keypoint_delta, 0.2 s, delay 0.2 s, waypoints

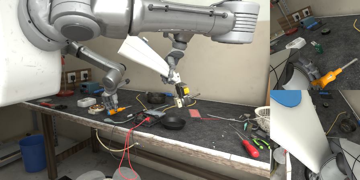R 148 157 880, -7 89 -46, -31 42 86, 3, tips 18 43 130, 25 66 133, 6 59 131, -11 66 129. L -121 354 1099, 20 97 17, 57 2 -82, 16, tips 16 -33 134, 25 -63 135, 7 -67 135, -10 -66 131. Camera 389, 0 22 98, 100 1 0

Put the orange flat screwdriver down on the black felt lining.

R499496499501504507504500499t492524490i499490498m501498499r500493497 L500505500492499513508500488t493462484i498513495m498517492r500504499
